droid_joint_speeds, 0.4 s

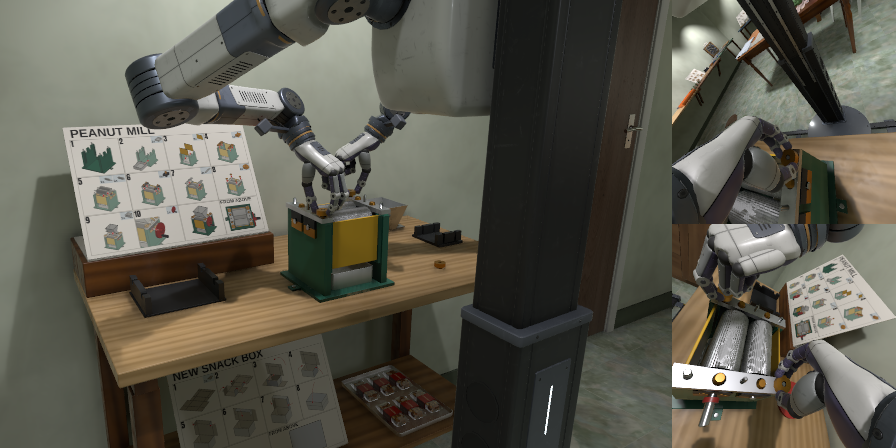R joints 58 45 -85 105 68 -42 -7, 475 -84 978, -1 0 -100, 40 92 0, 18, tips 9 32 123, 24 61 124, 7 69 126, -10 40 59, -21 40 53. L joints 57 33 -83 101 98 -80 -88, 359 68 979, 0 0 -100, 86 50 0, 18, tips 20 -33 123, 24 -68 125, 5 -63 124, -10 -40 60, -21 -39 54. Torso joints 877. Base. Camera -586 644 1261, 81 -52 -28, -54 -84 1

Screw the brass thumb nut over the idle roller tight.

[-0.23, -0.01, 0.18, 0.21, -0.84, -0.25, 1.13, 0.99, 0.009, 0.001, -0.002, 0.000, 0.000, 0.000, -0.001, -0.005, -0.002, -0.002, 0.002, -0.002, -0.001, 0.003, -0.002, 0.13, -0.20, -0.14, -0.13, 0.05, -0.31, -0.49, 1.00, -0.003, -0.003, -0.005, 0.000, 0.005, -0.002, 0.002, 0.002, -0.003, 0.000, -0.002, -0.004, -0.001, -0.002, -0.003, -0.002, 0.000, 0.000, 0.000]
